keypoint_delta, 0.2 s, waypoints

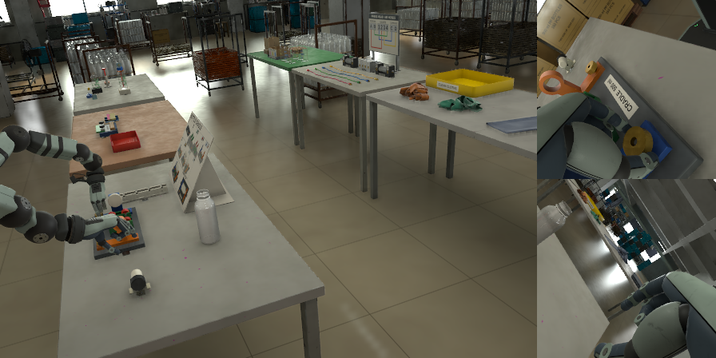R -410 563 989, 42 88 20, 71 -46 54, 28, tips 12 11 104, 13 67 105, 6 36 62, -8 34 55. L -710 756 1553, 0 100 1, -31 -1 95, 17, tips 18 -19 104, 13 -60 105, 5 -37 53, -9 -37 47. Base. Camera 794, -4 40 92, 100 10 0

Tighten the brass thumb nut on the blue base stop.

R499500499501499501501499501t500499500i500500500m500500500r500500500 L500496499496500511504500490t494510499i499491500m500501506r500501504 B500500500
